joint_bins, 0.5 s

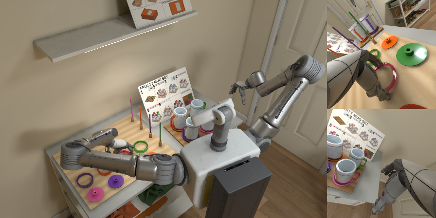R joints -3 145 -31 131 44 -2 90, 489 -464 270, 0 0 -100, 100 0 0, 104, tips 9 -10 133, 25 112 135, 7 113 135, -11 113 131. L joints 70 76 -91 111 121 -36 -59, 538 289 25, 0 -1 -100, -9 100 -1, 88, tips 10 1 134, 26 -103 136, 7 -103 135, -11 -44 71. Torso joints 695. Base. Camera -547 536 1320, 69 -33 -64, -42 -91 1

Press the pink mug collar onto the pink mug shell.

128 128 128 128 128 128 128 255 128 128 128 128 128 128 128 128 128 128 128 128 128 128 128 128 128 128 128 172 129 108 125 127 138 128 128 138 127 128 128 124 128 128 128 128
